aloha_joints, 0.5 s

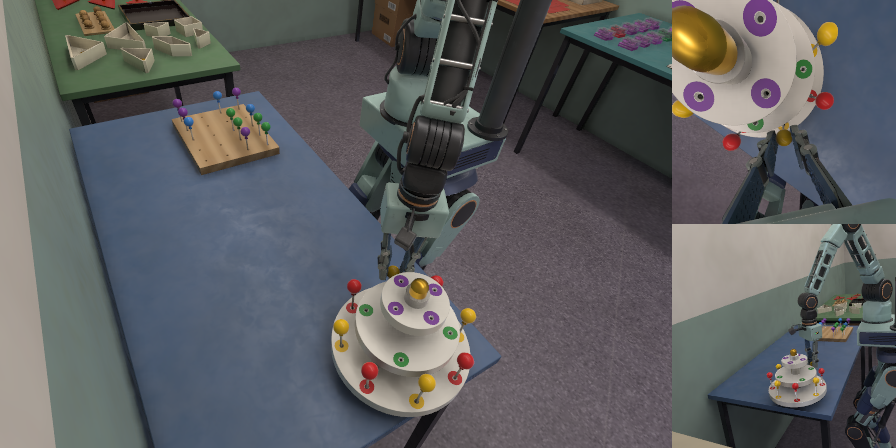R joints -60 26 -10 125 5 29 -10, 274 297 114, 2 -3 -100, 84 -55 3, 24. Torso joints 381. Base. Camera 648 637 701, -40 -59 -70, -86 51 7
[-1.050, 0.460, -0.167, 2.187, 0.092, 0.512, -0.171, 0.18, 0.381, 0.000, 0.000, 0.000]

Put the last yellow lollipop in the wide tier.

[-1.049, 0.459, -0.166, 2.188, 0.092, 0.510, -0.172, 0.29, 0.381, 0.000, 0.000, 0.000]
